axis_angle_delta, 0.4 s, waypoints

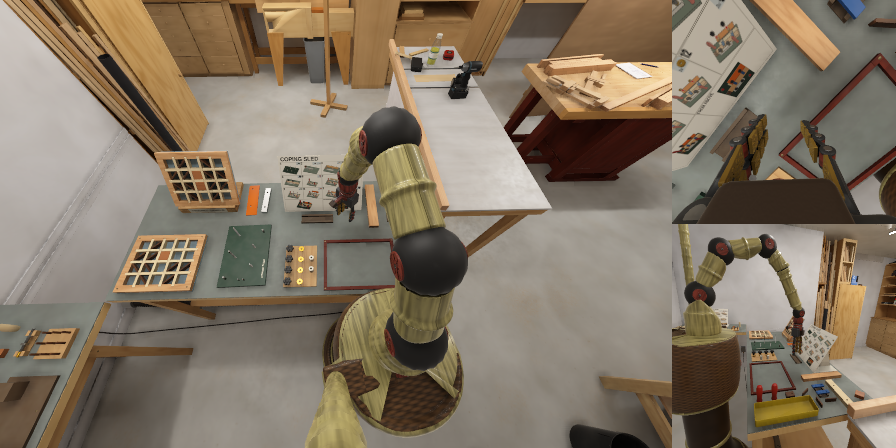R 592 7 983, 1 0 -100, -84 -54 -1, 54. Base. Camera 44 178 1891, 48 -11 -87, -22 -98 0

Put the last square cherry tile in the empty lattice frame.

position: 6.5 -14.6 2.6; rotation: -0.68 0.70 -0.22 0.1
base: 0.0 0.0 0.0
